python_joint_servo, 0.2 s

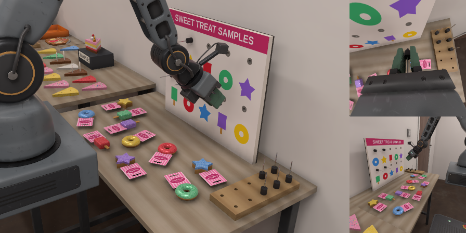R joints 2 27 129 7 -22 -8, 540 -29 195, 72 -8 -69, -5 -100 5, 15. Torso joints 541. Camera -63 -700 571, 52 73 -43, 82 -57 3
arm.servo_j([0.042, 0.474, 2.247, 0.123, -0.385, -0.146])
arm.gripper.move(0.015)
torso.move(0.541)

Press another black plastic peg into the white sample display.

arm.servo_j([-0.047, 0.451, 2.313, 0.152, -0.599, -0.098])
arm.gripper.move(0.000)
